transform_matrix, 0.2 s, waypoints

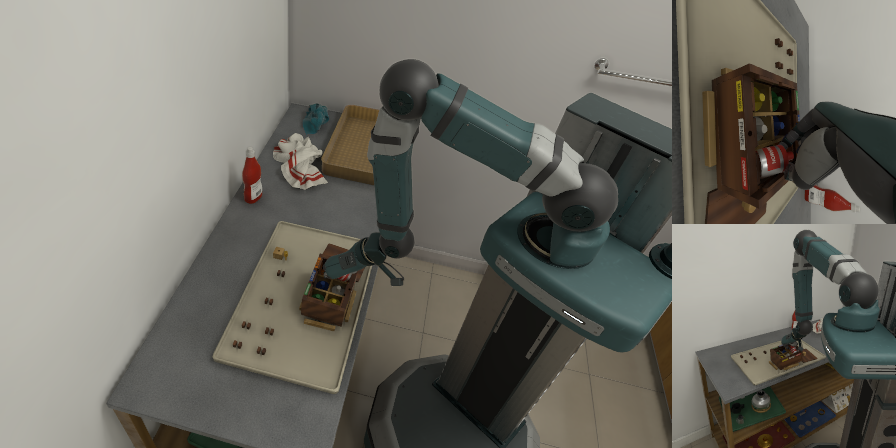R 228 -387 87, -31 -45 -84, 90 -43 -10, 0, tips -4 39 117, 16 60 125, 6 45 63. Base. Camera 810 159 1047, -51 -49 -70, -74 67 6
matrix: 0.309 0.899 -0.310 0.228 0.785 -0.425 -0.451 -0.387 -0.537 -0.104 -0.837 0.087; gripper: 0.000; thumb: -0.004 0.039 0.117; index: 0.016 0.060 0.125; middle: 0.006 0.045 0.063
base: 0.000 0.000 0.000

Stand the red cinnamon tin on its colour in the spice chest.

matrix: 0.309 0.899 -0.310 0.226 0.785 -0.425 -0.450 -0.387 -0.536 -0.104 -0.837 0.086; gripper: 0.029; thumb: 0.016 0.007 0.126; index: 0.016 0.056 0.124
base: 0.000 0.000 -0.001
